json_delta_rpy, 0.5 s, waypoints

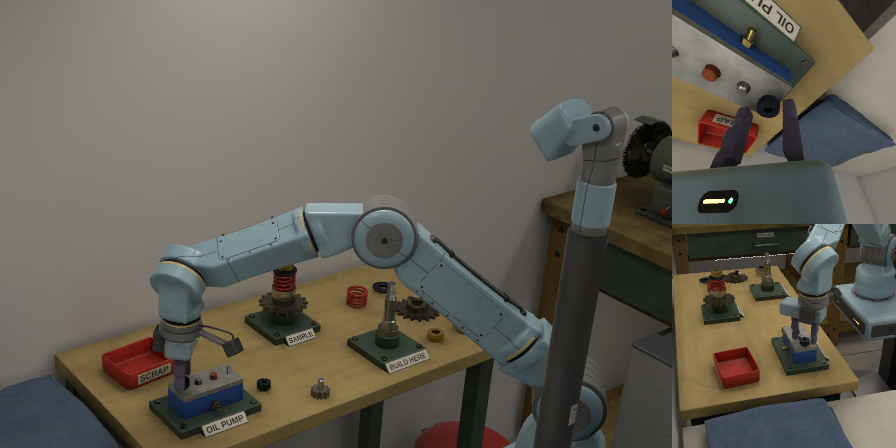R 478 477 86, 0 2 -100, -74 67 1, 37. Base. Camera -824 1228 1029, 71 -58 -40, -61 -79 6

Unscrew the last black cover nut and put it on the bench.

{"arm": {"position": {"x": 17.1, "y": 5.0, "z": -0.3}, "rotation": {"roll": -0.7, "pitch": 0.6, "yaw": -65.1}}}
